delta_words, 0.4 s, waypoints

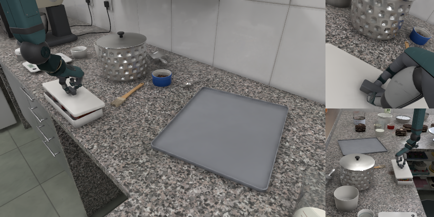R -356 421 771, -30 93 21, 74 9 67, 4, tips 15 33 124, 16 59 125, 7 45 62. Base. Camera 498, -2 56 83, 100 3 0

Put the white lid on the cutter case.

R left 1 down 14 tipaway 0 close 4t503516495i503485495m500500500
